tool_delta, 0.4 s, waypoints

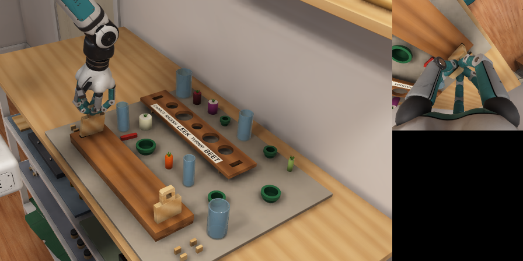R -264 742 1138, -19 98 8, -39 -15 91, 12, tips 0 -10 145, 14 -4 143, 7 13 143, -5 16 144, -12 -8 141. Base. Camera 1729, 2 58 82, 100 -4 0

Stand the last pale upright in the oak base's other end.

R503509505510496500488t500513492i488503493m493487491r505484491l507507495 B500500500
